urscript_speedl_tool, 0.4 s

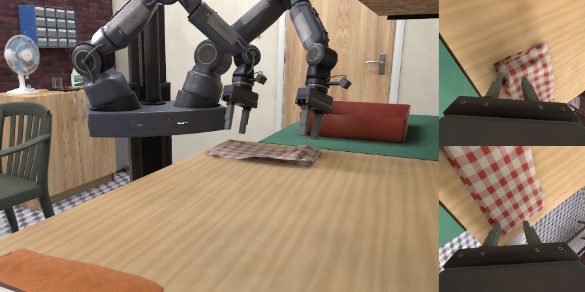R 49 222 1217, -16 94 -31, -75 -32 -58, 49. L 253 221 1122, -18 94 -30, -75 -33 -58, 42. Base. Camera 281, 0 22 97, 100 0 0

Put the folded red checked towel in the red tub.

speedl(in_tool([0.014, 0.058, 0.019, 0.33, -0.25, 1.29]), a=5) # right
rq_move(101) # right
speedl(in_tool([0.037, 0.063, 0.023, 0.27, -0.28, 1.26]), a=5) # left
rq_move(102) # left
set_base([0.000, 0.000, 0.000])
